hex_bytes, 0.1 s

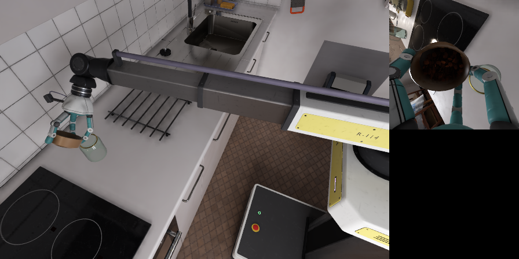R -420 573 421, -28 72 -64, 28 70 66, 77, tips 0 -84 142, 18 22 149, -17 22 149. Camera 1641, 0 78 62, 100 1 0

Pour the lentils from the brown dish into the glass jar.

8027E17ED84D80C805907800800800800800800800800800
